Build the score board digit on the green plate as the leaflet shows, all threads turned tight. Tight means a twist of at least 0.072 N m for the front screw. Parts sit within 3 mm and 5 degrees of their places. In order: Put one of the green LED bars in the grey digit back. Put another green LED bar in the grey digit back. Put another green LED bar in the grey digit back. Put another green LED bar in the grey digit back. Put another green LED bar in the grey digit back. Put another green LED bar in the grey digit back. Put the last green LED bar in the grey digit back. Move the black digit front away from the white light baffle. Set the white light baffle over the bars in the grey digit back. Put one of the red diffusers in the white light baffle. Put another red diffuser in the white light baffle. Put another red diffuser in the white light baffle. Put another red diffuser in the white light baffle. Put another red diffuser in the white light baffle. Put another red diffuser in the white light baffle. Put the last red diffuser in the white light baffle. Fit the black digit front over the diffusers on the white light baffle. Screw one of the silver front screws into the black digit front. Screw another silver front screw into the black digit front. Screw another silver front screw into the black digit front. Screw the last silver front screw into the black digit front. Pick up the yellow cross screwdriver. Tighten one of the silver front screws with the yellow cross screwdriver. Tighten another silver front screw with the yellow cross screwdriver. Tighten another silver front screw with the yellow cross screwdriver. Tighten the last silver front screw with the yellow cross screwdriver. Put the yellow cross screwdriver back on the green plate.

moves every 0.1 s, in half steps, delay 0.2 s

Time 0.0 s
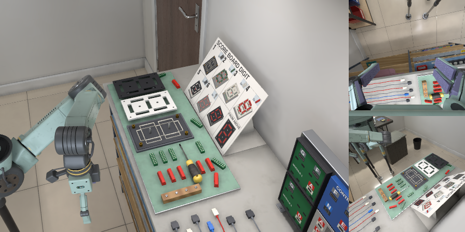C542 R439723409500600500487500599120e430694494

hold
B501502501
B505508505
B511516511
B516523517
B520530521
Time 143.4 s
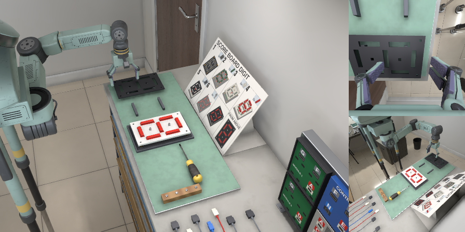C542 R447761599500600499405500469106e359713583

hold
R500502500
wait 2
R501512499
R501524499
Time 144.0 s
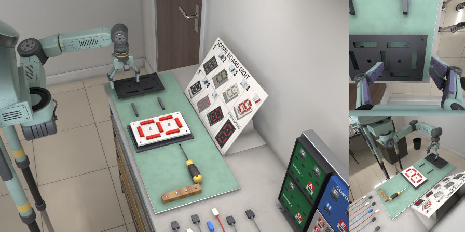C542 R447763599500600499405500469106e358714584

R501526499
R500520500
R500514500
R500512500
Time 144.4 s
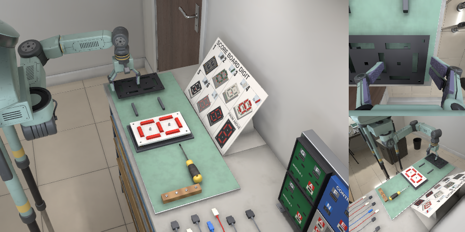C542 R447767599500600499405500469106e358716584

hold
R500504500
hold
hold
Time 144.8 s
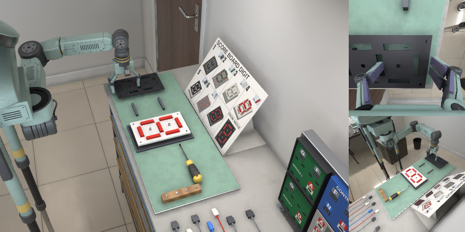C542 R447769599500600499405500469106e358717584

hold
R500500500501500499491
hold
hold
hold
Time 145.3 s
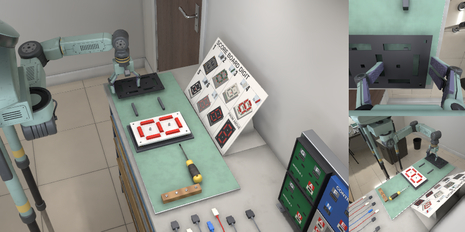C542 R447769599501600500405501469104e358717584

hold
hold
R500500500499500501494
hold
hold
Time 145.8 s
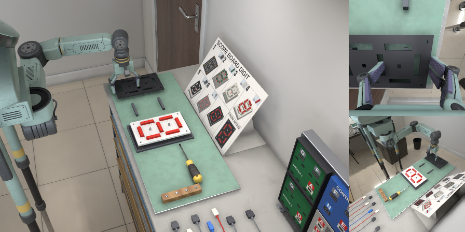C542 R447769599501600500405501469101e358717584

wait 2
R500496500
R500486500
R500464500
R500448497501500499500
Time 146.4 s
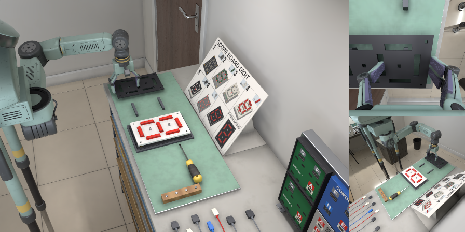C542 R447768599500600499405500469101e358716584

R506452483
R513468462
R522484437
R529494418
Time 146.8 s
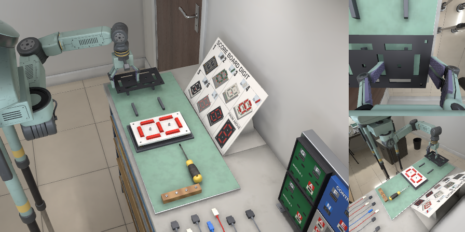C542 R448759595500600500405500469101e359711583

R534500408
R532500407
R535500404
R534500406
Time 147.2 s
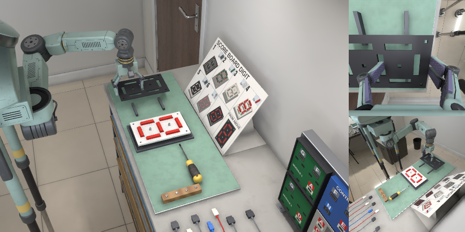C542 R455759577500600501405500469101e365709584

R534500406
R534498406
R534498406
R534498406
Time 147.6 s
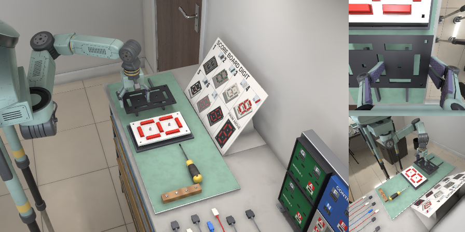C542 R462759557500600500405500469101e376706585

R535500404
R534500406
R531500411
R528500423
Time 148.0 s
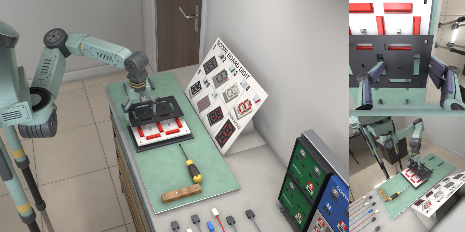C542 R469759537500600500405500469101e392702583

R519504445
R510508470
R504510490
R501508499
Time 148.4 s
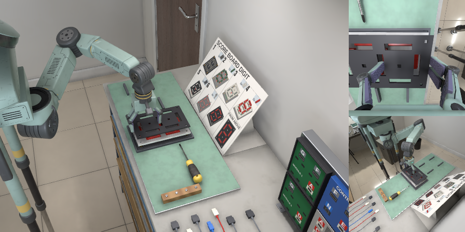C542 R473760525500600500405500469101e402700581

R500506500
hold
hold
hold
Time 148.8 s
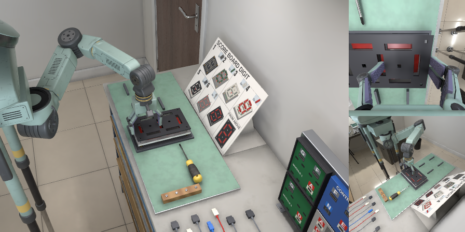C542 R473761524500600500405500469101e403700581

R500502500501498499500
R500504500
R500504500501498499500
R500504500
R500506500
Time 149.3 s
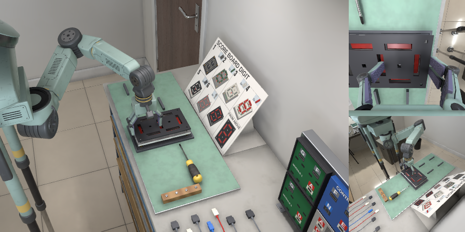C542 R473762524501600501405501468101e403700581

R500506500
R500504500
hold
hold
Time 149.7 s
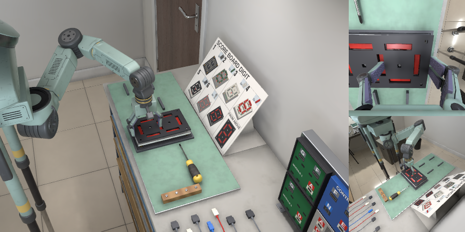C542 R473763524501600501405501467101e403701581

R500500500500500500510
R497500500
hold
hold
hold
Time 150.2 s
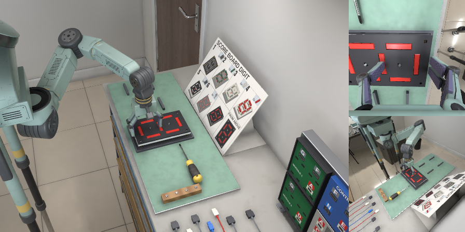C542 R473763524501600501405501468108e402701581

R500500500500500500492
hold
hold
hold
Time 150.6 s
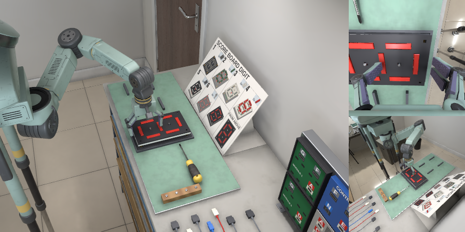C542 R473763524501600501405501467109e402701581

hold
hold
R500484500
R501468496500498500460
R506458477500490500460
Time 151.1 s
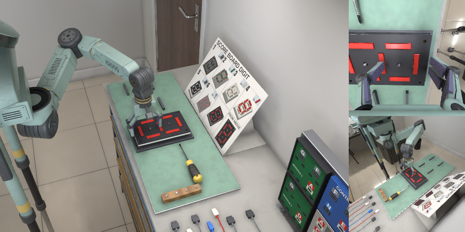C542 R473763524501600501405501468103e402700581

R513458453500480500460e543488484
R524474421500466500460e575496474
R530492396500454500460e599502462
R533500382500450500460e608496448
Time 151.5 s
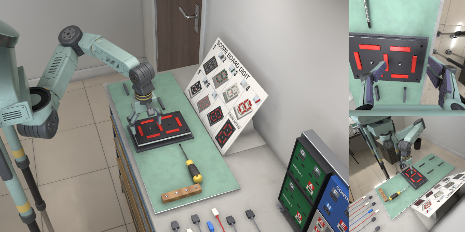C542 R475754518501600501409501458088e411698577

R534500377500448500460e611506442
R533500379497446500460e607508432
R531502383497448500460e591494425
R533500379499446499500e592502416
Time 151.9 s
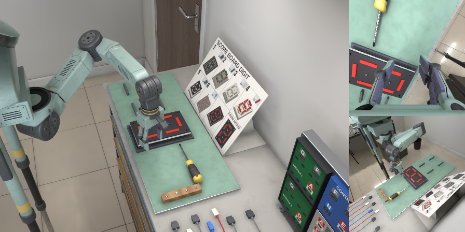C542 R482754493500600501430501428052e433698565

R533500379499446499500e586508411
R534502377499446499500e576498403
R534500380499448499500e563488399
R530504396499454499500e556512412
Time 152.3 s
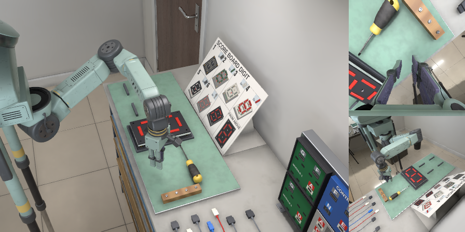C542 R488754468499600501463500407017e451697546

R524514415499462499500e546526430
R516524448499476499500e529524458
R509528477499490499500
R501522496499496499500
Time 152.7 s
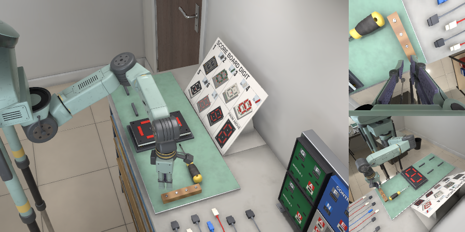C542 R494756447499600501493501400017e461700530

R501514501
R501506501
hold
hold
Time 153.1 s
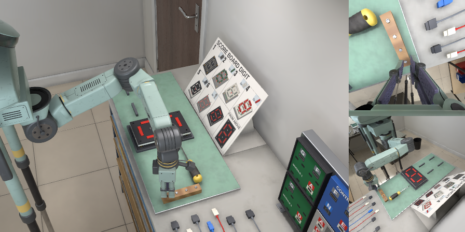C542 R495760446500600500495500400016e462702530

R500500500
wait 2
R501510504
R501520507
R501522507
R500518503
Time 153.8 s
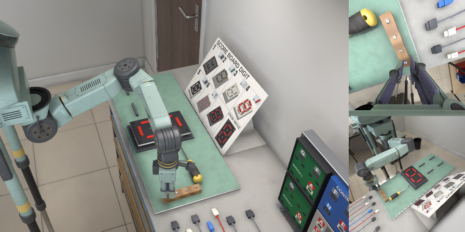C542 R495762446500600500495500400016e462703531

R500512500
R501508499
hold
hold
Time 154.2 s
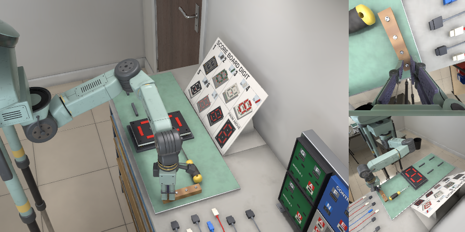C542 R495765447500600500495500400016e462704531

R500500500500500500484
hold
hold
hold
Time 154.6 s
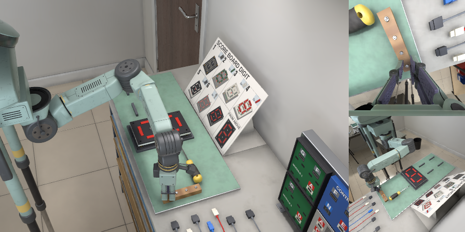C542 R495765447500600500495500400013e462704531

hold
hold
hold
hold
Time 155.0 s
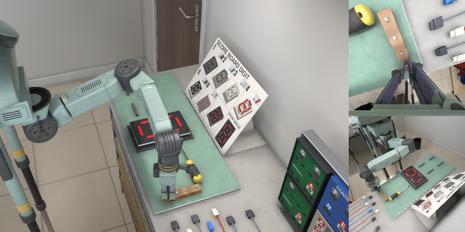C542 R495765447500600500495500400008e462704531

R500488500
R500474500
R500454500
R499444501500498500500
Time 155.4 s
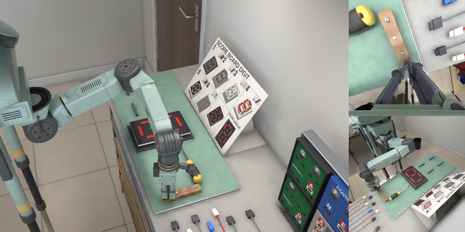C542 R495763447500600500495500400008e462703531

R494446511500490500500
R488456528500476500500
R477476556500452500500
R467492580500430500500e462506576
